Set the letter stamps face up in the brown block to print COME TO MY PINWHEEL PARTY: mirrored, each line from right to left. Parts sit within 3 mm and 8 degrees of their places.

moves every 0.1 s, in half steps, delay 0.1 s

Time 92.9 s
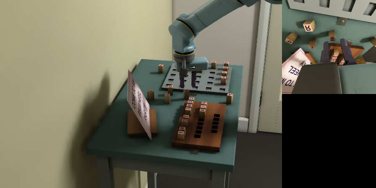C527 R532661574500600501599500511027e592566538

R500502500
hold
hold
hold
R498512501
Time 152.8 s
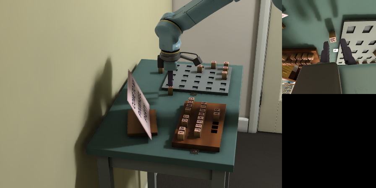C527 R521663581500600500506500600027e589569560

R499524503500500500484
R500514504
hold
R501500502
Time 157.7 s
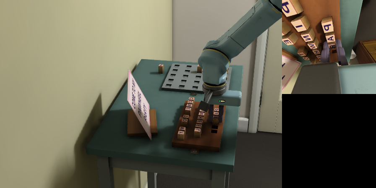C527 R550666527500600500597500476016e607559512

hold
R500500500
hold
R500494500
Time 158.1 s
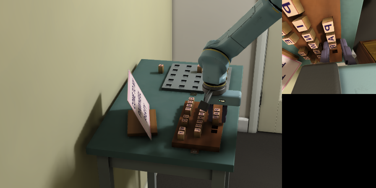C527 R549666528499600500597501476027e607559512

R497484502
R493474509500496500500
R491470520500488500500
R484476540500478500500
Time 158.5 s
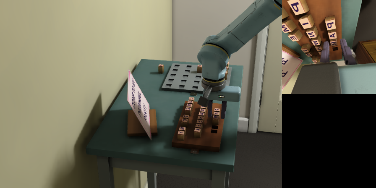C527 R549662529499600500598501478027e609558512

R476488558500468500500
R472498575500464500500
R468500587500464500500
R466502595500462500500
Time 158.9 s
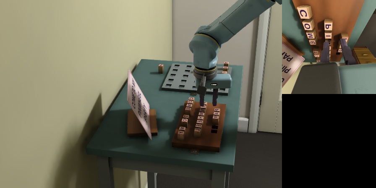C527 R544660540499600500600501498027e605557522

R463502599500462500500
R464500596500462500500
R466500595500462500500
R467500597500462500500
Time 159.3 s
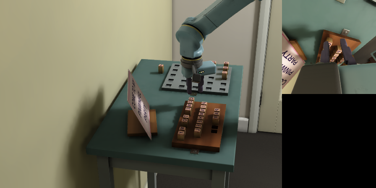C527 R536660564500600500595500530027e598560537

R467500597500462500500
R465500598501462502500
R466500595501462502500
R465500598500462500500
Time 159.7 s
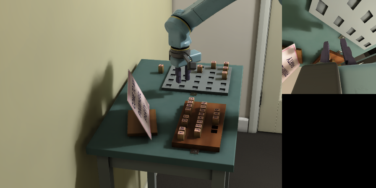C527 R529660585500600500583500556027e592565552

R466502599500462500500
R466502599501462502500
R467500594501462502500
R467500594500462500500
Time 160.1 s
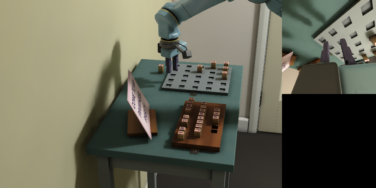C527 R521660606500600500563500577027e587574568

R472502589500462500500
R477502572501466502500
R482504552501472502500
R487506533500480500500
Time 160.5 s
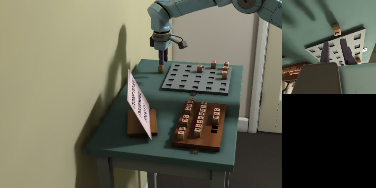C527 R516660622500600500543500590027e584586582

R493510516500490500500
R498506504
R500504500
R500500500500500500500
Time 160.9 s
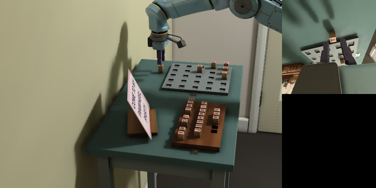C527 R515662627500600500534500594027e583591586

hold
R500500500
R500508500
R500520500
R500526500
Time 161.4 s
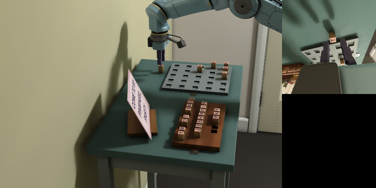C527 R515662627500600500534500594027e583591586

R501524502
R501518502500500500484
R502510503
hold
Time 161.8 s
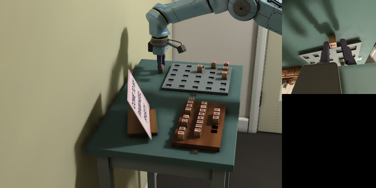C527 R515667627500600500534500594027e582593587

R501500502
hold
hold
hold
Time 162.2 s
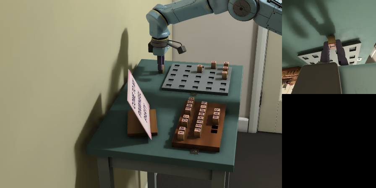C527 R515668627500600500534500594016e582593587

R500500500500500500490
hold
hold
R500480500
R499462498
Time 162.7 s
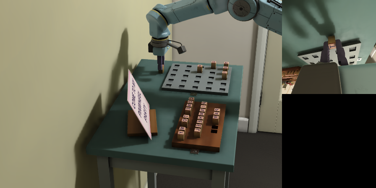C527 R515668627500600500534500594016e582593587

R501456497500502500500
R504464491500504500500
R508466474500512500500
R513470455500520500500
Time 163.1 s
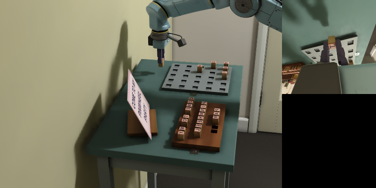C527 R515660627500600500535500594016e584589586

R518480433500528500500e512442442
R525492417500534500500
R529498404500538500500
R531500400499540498500
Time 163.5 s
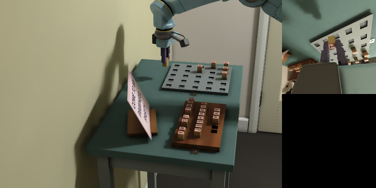C527 R518656616500600500550500587016e586577574

R531500400499538498500
R531500403500536500500
R531500400500538500500
R531500400499538498500
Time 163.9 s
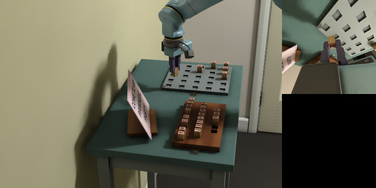C527 R525656594499600500573500568016e591566558

R532500402499538498500
R532498404500538500500
R531498400500538500500
R533500399499538498500
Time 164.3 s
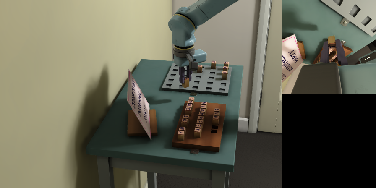C527 R532656573500600500589500545016e597560543

R533500399499538498500
R534500401500538500500
R531500403500538500500
R533500403499538498500
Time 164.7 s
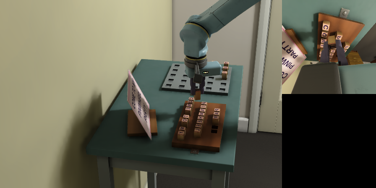C527 R539655548499600500599501514016e603556528

R530500410499536498500e533498434
R526500419500536500500
R522504436500530500500
R516506456500520500500
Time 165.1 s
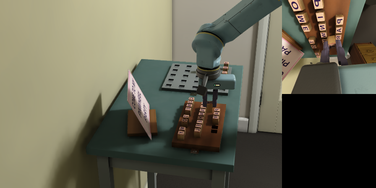C527 R546655528500600500599500486016e611555514

R507508477500510500500
R504510491500504500500
hold
hold
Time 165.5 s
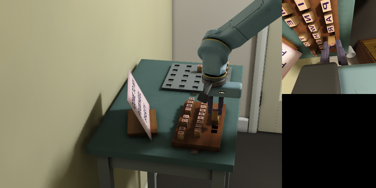C527 R548657522500600501597501476016e613556510

hold
R500516500
R502530499
R502532499
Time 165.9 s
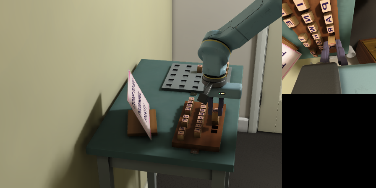C527 R548658522499600500597501476016e612557510

R500522500
R498518501
R500518500
R500528500
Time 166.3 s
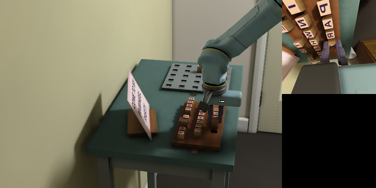C527 R548664522500600501597501476016e609559509

R500536500
R500518500
R500502500
R498498501
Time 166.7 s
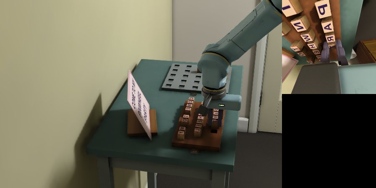C527 R548667522500600500597500476016e608560509

hold
R498498501500500500500
hold
R498498501500500500511
hold
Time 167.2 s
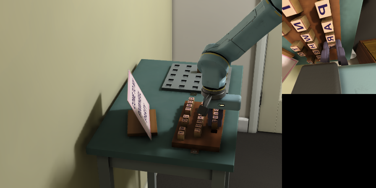C527 R548667522500600500597500476016e608560509

hold
hold
R500498500
R498490501
